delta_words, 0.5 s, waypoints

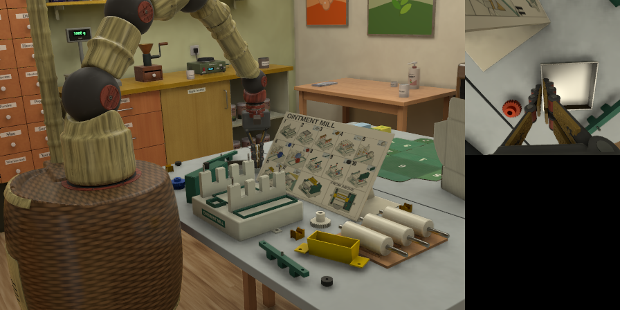R 58 516 1686, 0 100 0, -100 0 -6, 2. Base. Camera 1254, -2 28 96, 100 6 0

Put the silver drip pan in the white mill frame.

R left 3 up 97 near 42 ccw 6 close 2 B500500500
